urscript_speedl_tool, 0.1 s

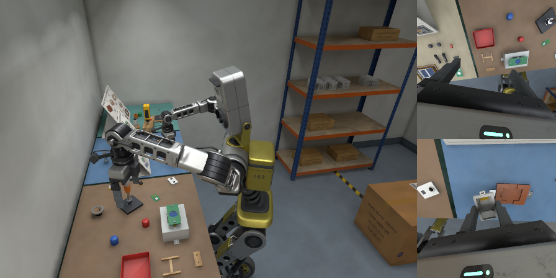R -230 879 1436, 0 100 0, -47 0 88, 40. L -252 593 694, 0 100 0, 17 0 99, 110. Base. Camera 991, 1 49 87, 100 -2 0

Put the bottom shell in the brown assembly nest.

speedl(in_tool([-0.035, 0.071, 0.059, 0.03, 0.00, -1.14]), a=5) # right
rq_move(177) # right
speedl(in_tool([0.000, 0.000, 0.000, 0.00, 0.00, 0.00]), a=5) # left
rq_move(0) # left
set_base([0.000, 0.000, 0.00])
